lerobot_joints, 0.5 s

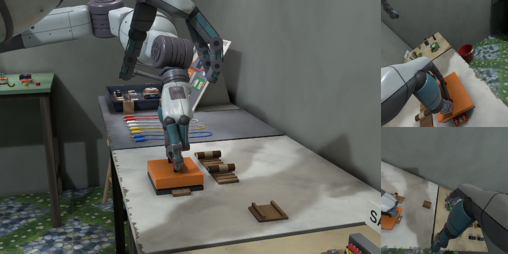R joints 123 56 -58 106 -111 93 -137, 777 -293 291, 0 0 -100, 100 0 0, 119, tips 21 -14 152, 30 130 154, 6 130 155. L joints 136 29 -105 94 109 -43 -17, 767 -79 64, 0 -1 -100, -27 96 -1, 43, tips 21 -14 153, 21 -100 155, 9 -55 80. Torso joints 286. Camera 835 -1022 395, -3 96 -27, 100 3 -1
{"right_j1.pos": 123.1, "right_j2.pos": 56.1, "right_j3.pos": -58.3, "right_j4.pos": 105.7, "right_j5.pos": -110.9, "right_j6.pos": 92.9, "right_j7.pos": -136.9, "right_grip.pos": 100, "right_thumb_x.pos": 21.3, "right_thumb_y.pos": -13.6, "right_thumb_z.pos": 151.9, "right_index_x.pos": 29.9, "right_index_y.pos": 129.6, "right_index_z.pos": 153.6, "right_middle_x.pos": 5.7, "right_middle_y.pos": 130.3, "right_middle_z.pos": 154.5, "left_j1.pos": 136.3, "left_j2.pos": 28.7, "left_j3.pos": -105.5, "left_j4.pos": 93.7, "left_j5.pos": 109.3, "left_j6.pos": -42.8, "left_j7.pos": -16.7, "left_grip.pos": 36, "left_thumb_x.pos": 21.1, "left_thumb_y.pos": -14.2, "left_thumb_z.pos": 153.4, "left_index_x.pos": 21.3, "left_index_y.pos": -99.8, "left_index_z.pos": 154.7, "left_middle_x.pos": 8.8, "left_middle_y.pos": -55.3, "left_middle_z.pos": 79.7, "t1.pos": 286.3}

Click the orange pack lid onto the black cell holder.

{"right_j1.pos": 123.0, "right_j2.pos": 55.9, "right_j3.pos": -58.4, "right_j4.pos": 105.4, "right_j5.pos": -111.0, "right_j6.pos": 92.8, "right_j7.pos": -137.1, "right_grip.pos": 100, "right_thumb_x.pos": 21.2, "right_thumb_y.pos": -13.5, "right_thumb_z.pos": 151.9, "right_index_x.pos": 30.0, "right_index_y.pos": 129.5, "right_index_z.pos": 153.6, "right_middle_x.pos": 5.7, "right_middle_y.pos": 130.2, "right_middle_z.pos": 154.5, "left_j1.pos": 135.2, "left_j2.pos": 28.2, "left_j3.pos": -106.7, "left_j4.pos": 93.2, "left_j5.pos": 108.9, "left_j6.pos": -41.2, "left_j7.pos": -17.3, "left_grip.pos": 23, "left_thumb_x.pos": 22.9, "left_thumb_y.pos": -44.9, "left_thumb_z.pos": 148.6, "left_index_x.pos": 25.4, "left_index_y.pos": -68.0, "left_index_z.pos": 148.8, "left_middle_x.pos": 8.9, "left_middle_y.pos": -55.3, "left_middle_z.pos": 79.6, "t1.pos": 286.1}
